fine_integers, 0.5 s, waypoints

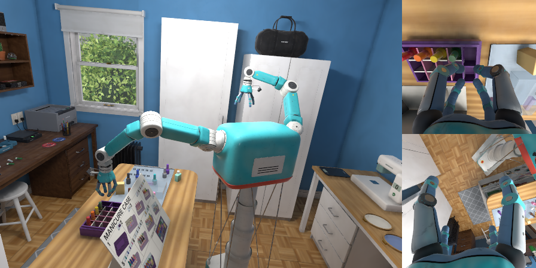R 394 -141 524, 0 0 -100, 0 100 0, 126, tips 0 -73 123, 72 0 123, 0 72 123, -72 0 123. L 121 774 120, -2 1 -100, 94 34 -1, 27, tips 0 20 123, 20 0 123, 0 -20 123, -20 0 123. Base. Camera -978 747 824, 87 -37 -33, -36 -93 8
39392,-14094,52354,5,-31391,-16,12610,0,-7255,12322,7237,0,12328,0,7238,12328,-7237,0,12328,12100,77435,12018,-17953,-25529,16,2690,0,2009,12276,2024,0,12297,0,-2021,12295,-2023,0,12310,0,0,0

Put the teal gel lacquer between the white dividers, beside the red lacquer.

39419,-14099,52345,4,-31382,-22,12610,0,-7253,12323,7235,0,12329,0,7235,12329,-7235,0,12329,22954,62446,12548,-18014,-25564,-34,2688,0,2021,12276,2056,0,12334,0,-2019,12313,-2060,0,12348,12,4,1
